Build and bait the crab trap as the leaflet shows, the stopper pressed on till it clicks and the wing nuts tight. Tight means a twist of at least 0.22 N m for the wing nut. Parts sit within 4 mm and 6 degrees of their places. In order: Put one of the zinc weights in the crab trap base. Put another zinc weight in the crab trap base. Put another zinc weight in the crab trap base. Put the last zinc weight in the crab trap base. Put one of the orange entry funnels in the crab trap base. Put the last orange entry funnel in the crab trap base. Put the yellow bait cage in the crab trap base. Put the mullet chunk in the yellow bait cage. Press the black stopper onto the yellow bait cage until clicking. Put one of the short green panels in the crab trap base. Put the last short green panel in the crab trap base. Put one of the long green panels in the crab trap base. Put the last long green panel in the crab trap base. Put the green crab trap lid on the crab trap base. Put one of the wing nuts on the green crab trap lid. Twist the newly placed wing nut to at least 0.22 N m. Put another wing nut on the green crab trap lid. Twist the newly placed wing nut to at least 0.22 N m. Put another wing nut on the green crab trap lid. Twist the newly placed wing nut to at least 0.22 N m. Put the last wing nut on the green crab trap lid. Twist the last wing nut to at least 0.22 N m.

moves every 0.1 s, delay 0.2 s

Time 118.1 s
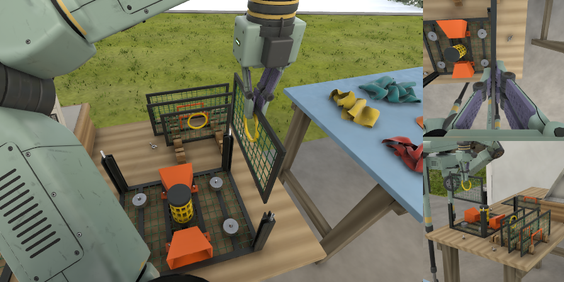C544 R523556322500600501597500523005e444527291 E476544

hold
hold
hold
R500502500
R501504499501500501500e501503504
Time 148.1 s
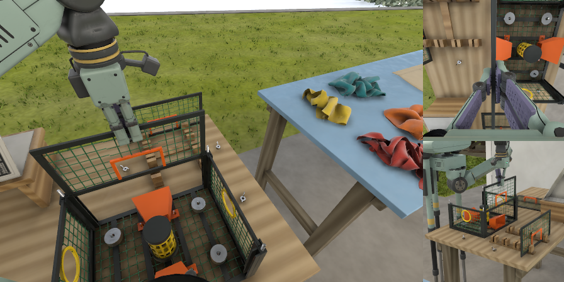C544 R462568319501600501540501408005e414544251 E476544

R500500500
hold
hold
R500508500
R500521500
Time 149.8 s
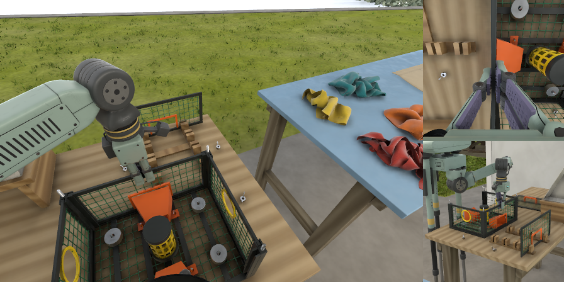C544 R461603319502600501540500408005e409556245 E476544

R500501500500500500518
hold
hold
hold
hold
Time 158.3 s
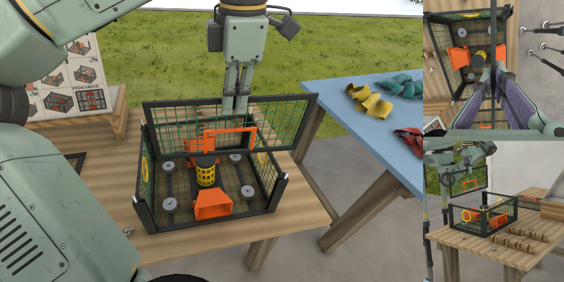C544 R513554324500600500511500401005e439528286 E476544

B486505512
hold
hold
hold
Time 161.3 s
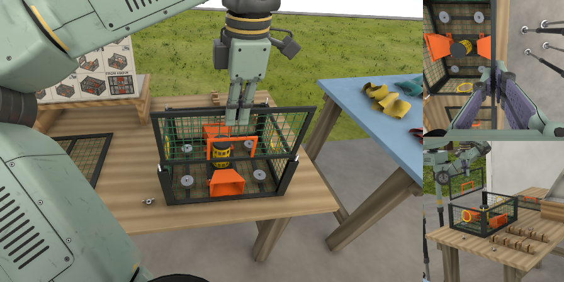C544 R515561325498600500510500400005e439530289 E476544

R498504500e499506504
R500505500
R501505500
R502504500
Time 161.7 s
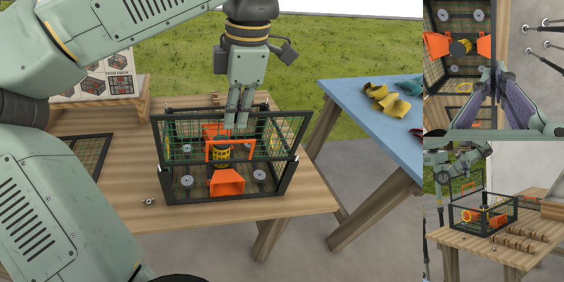C544 R514563325497600500510501400005e439534292 E476544

R503502500
R505501500
R505501500
R501502500500500499500
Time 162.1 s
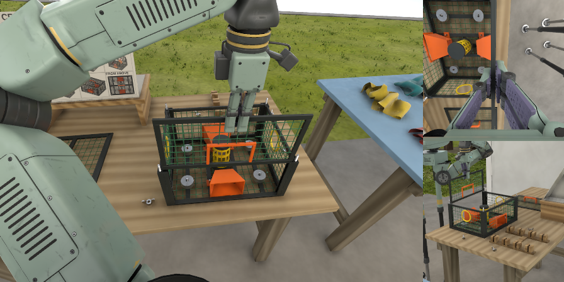C544 R515565325497600500510500400005e439534292 E476544

R499503500500500496500
R498504500
R499505500501500496500
R499505500
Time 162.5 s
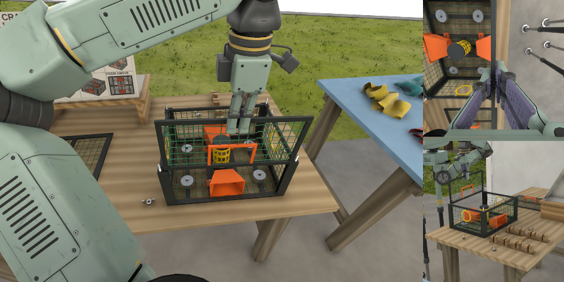C544 R516566325497600500510500401005e438535292 E476544

R498504500
R499503500
R499502500
hold
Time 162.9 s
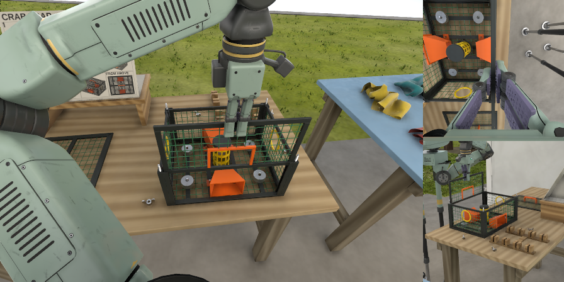C544 R515568325500600501510501401005e436537292 E476544

hold
hold
R500513500
R500527500
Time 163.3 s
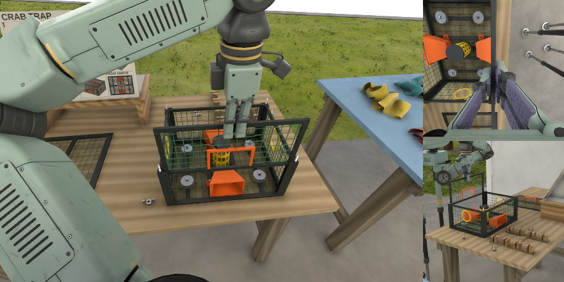C544 R515569325501600501510501401005e435538291 E476544

R500536500
R500537500
R500538500
R500538500
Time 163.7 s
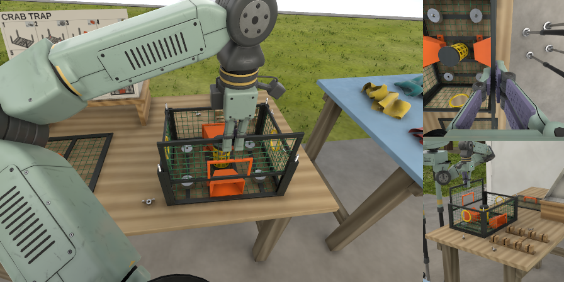C544 R515581325501600501510501401005e433542292 E476544

R500534500
R500529500
R500523500
R500515500
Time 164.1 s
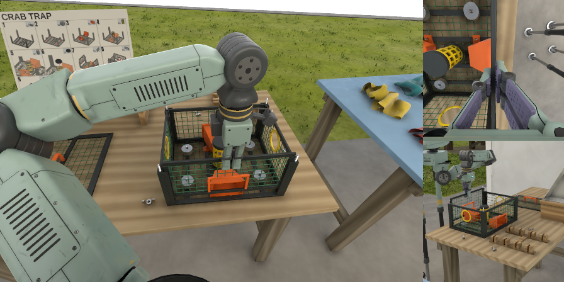C544 R515597325501600501510501401005e430549293 E476544

R500508500
hold
hold
R500500500500500500518
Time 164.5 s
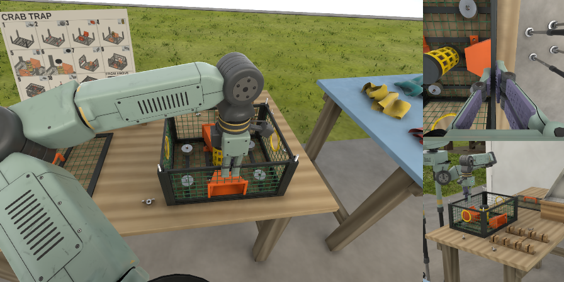C544 R515603325500600501510501401005e430552294 E476544

hold
hold
hold
hold
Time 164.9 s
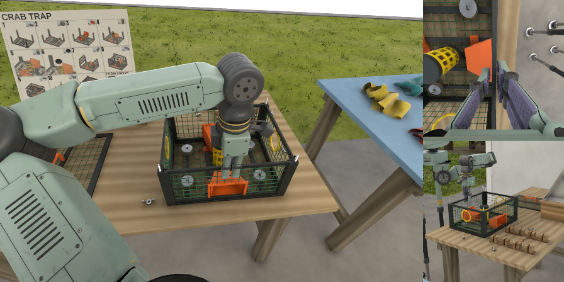C544 R515603325500600501510501401015e430552294 E476544

hold
hold
hold
R497484501
R490468502500498500516
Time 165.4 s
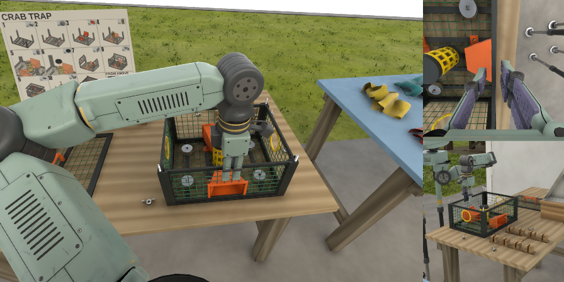C544 R515603325500600501510501401024e430552294 E476544

R473465505500493500500
R455470508499488501500
R444479510499484500500
R441486511500481500500
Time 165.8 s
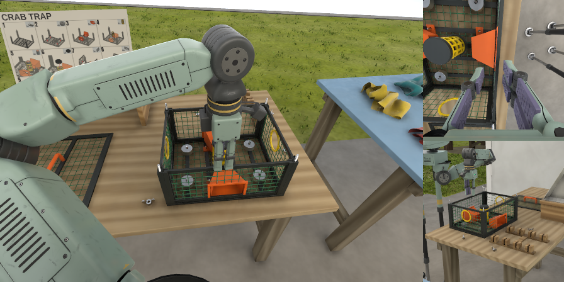C544 R506591326501600501517501401035e427549289 E476544

R439492511500480501500
R441496511500480501500
R439500511500479501500e487500465
R441503510500480501500e493490465
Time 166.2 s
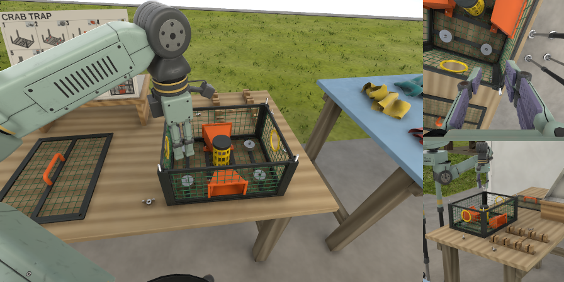C544 R481585331501600500543500410040e418550273 E476544

R440507511500480501500e494494470
R440511512500479501500
R442515511500480501500
R442516510500480501500
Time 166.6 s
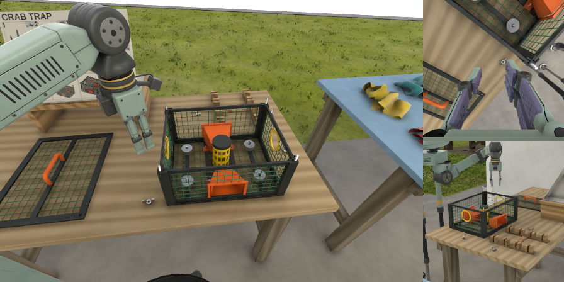C544 R455587335501600500568500427040e414549259 E476544

R442516511500480501500
R442516511500480501500
R442517511501480501500
R441517512501480501500
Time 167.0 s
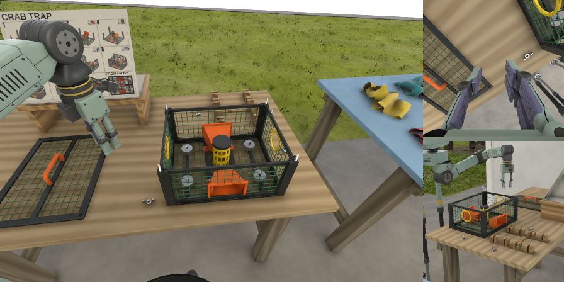C544 R430594339501600499587499450040e411552254 E476544

R441516512500480501500
R442516512500480501500
R443517511501481501500
R442517511501481501500
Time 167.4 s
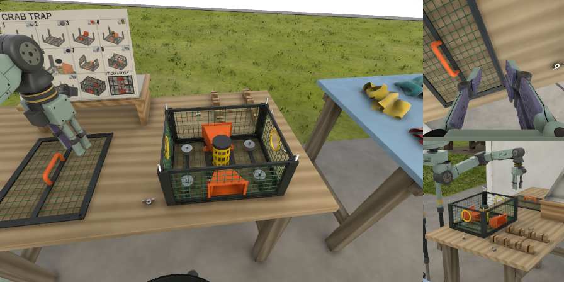C544 R405601344501600499598499478040e411556255 E476544

R445517511500483501500
R451516511500485502500
R465517508501490502500
R480516505
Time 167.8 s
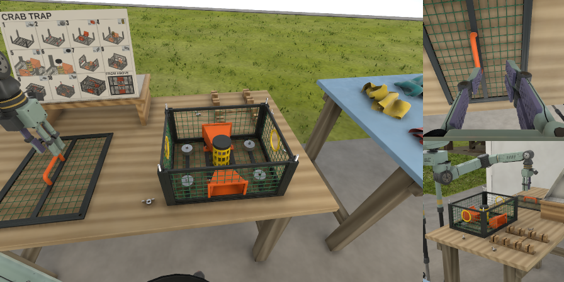C544 R381608348502600499600499505040e411560263 E476544

R491510503500499501500
hold
R500500501500500501500
hold
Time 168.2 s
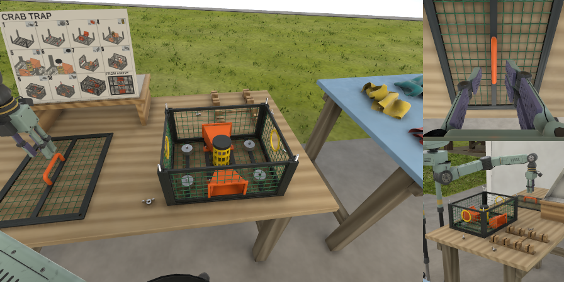C544 R373613350501600500599499512040e413563270 E476544

R500503500
R501518499501499500500
R501533498
R500538499
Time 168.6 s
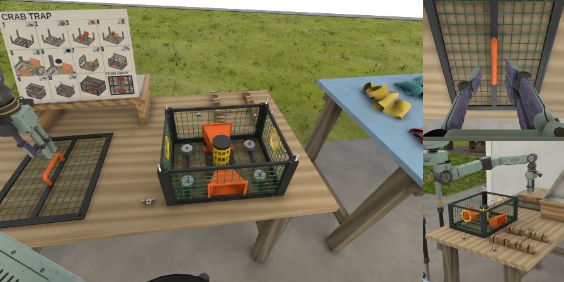C544 R373614350500600500599500511040e412564269 E476544

R500531500500500501500
R500519500
hold
hold
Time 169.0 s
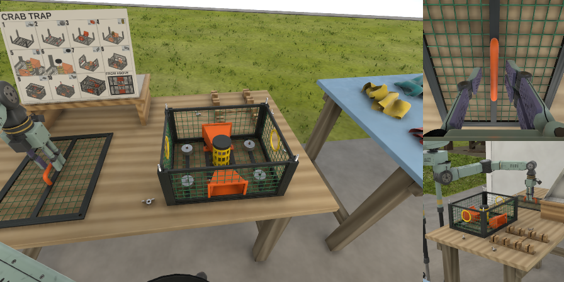C544 R373628349499600500599501512040e410570267 E476544

hold
R500500500500500500460
hold
hold
hold
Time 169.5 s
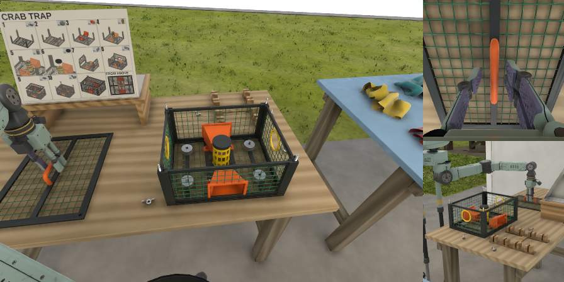C544 R373629349499600500599501512038e410571267 E476544

hold
hold
hold
hold
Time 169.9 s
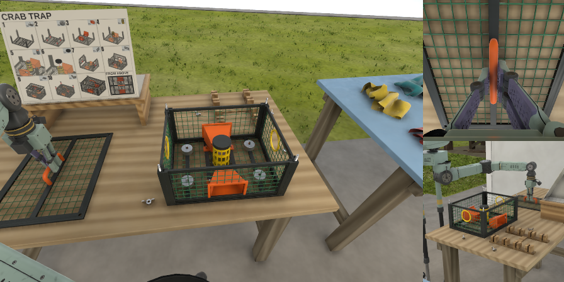C544 R373629349499600500599501512011e410571267 E476544

hold
hold
hold
hold
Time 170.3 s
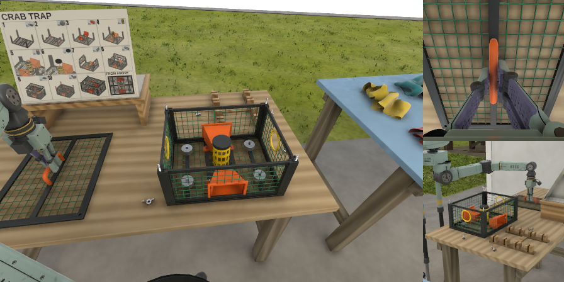C544 R373629349499600500599501512010e410571267 E476544

R505484499500501500500
R512468497500502500500
R526456495501506500500
R539453492500510500500
R545453491500514500500
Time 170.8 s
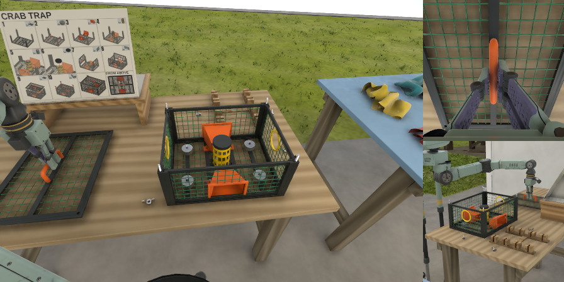C544 R375622349499600500599501511010e410567265 E476544

R547454492500516499500
R547456493500516499500
R548457494499516499500
R550459495499517499500
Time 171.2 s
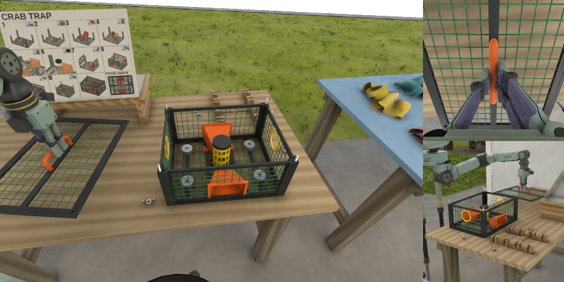C544 R393603345499600501600501492010e410557257 E476544

R553462496500518499500
R556469497500520499500
R559476498500521500500
R561484501500521500500
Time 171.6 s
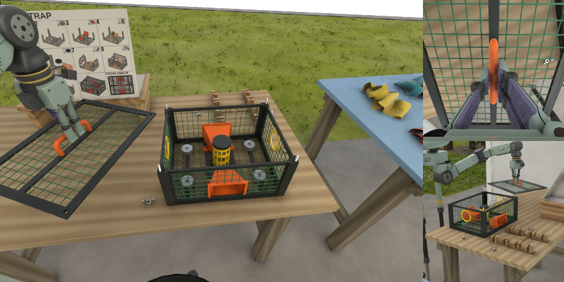C544 R415586343499600501594501467010e413548255 E476544

R563488502499521499500
R563492503499521499500
R562495505500522499500
R564497507500522499500
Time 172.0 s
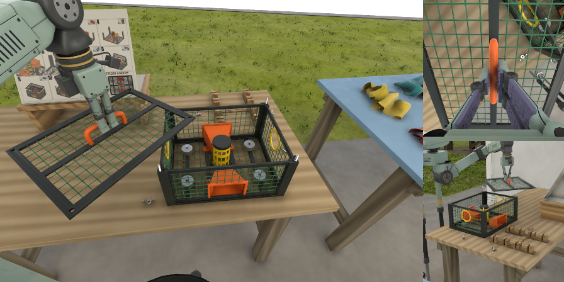C544 R440579343499600501580501440010e416544260 E476544

R564498509500522500500
R563498511500522500500
R562497512500522499500
R562498513500521499500
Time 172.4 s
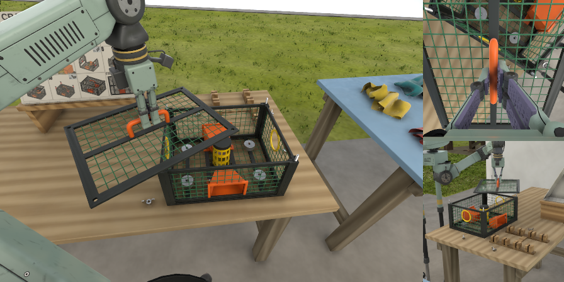C544 R467578346500600501556501417010e421542272 E476544

R560498515500520500500
R557498516501519500500
R552500515501516499500
R538504511501510499500
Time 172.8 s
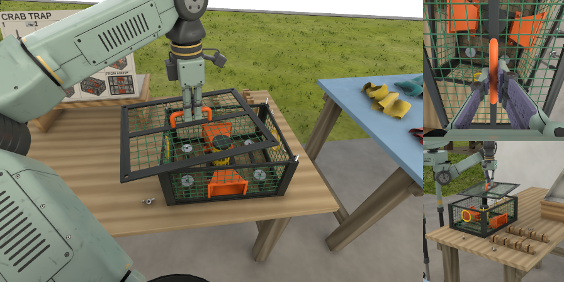C544 R493578352500600500527500404010e432541290 E476544

R522507507500505500500
R509506503
hold
hold
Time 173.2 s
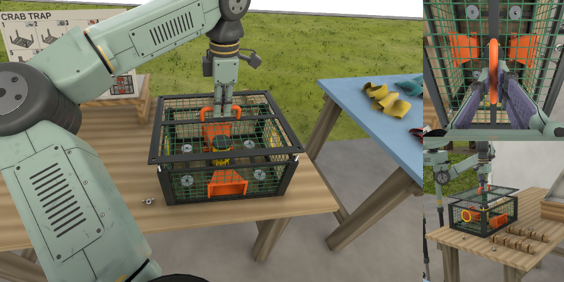C544 R510579356500600500510500401010e442541301 E476544

R500498500
hold
R500501500501500499500
R500503500
